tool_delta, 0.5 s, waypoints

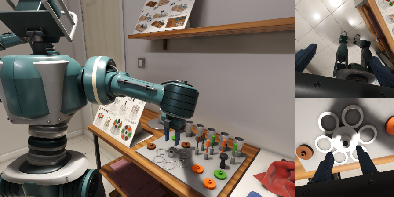R 110 410 698, -1 100 -1, 68 0 -73, 46. L -528 122 908, 0 100 0, 100 0 -8, 110. Base. Camera 511, 0 28 96, 100 1 0

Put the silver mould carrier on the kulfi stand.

R500502571500502500500 L500500500
